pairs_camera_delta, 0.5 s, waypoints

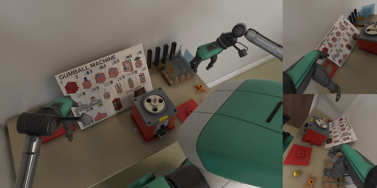R 280 -119 927, -2 56 83, -99 11 -10, 45, tips 15 17 124, 24 77 126, 6 77 125, -10 40 66, -21 40 60. L -231 89 670, -1 55 83, 9 83 -55, 96, tips 15 16 121, 21 -108 123, 4 -110 123, -13 -111 119, -28 -108 100. Base. Camera 925, 1 -56 -83

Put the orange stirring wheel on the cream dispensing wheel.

R: position x=+42 y=+44 z=+124 rotation rx=+0.1 ry=+0.0 rz=-0.4 grip=+1 thumb thumb_x=+0 thumb_y=+0 thumb_z=+0 index index_x=+0 index_y=+0 index_z=+0 middle middle_x=+0 middle_y=+0 middle_z=+0 little little_x=-1 little_y=+0 little_z=+0 | L: position x=+0 y=+0 z=+0 rotation rx=+0.0 ry=-0.1 rz=-0.1 thumb thumb_x=+1 thumb_y=+1 thumb_z=+0 index index_x=+0 index_y=-4 index_z=-3 middle middle_x=+0 middle_y=+0 middle_z=+0 ring ring_x=+0 ring_y=+0 ring_z=+0 little little_x=+0 little_y=+0 little_z=+0 | base forward=+0 left=+0 turn_left=+0.0
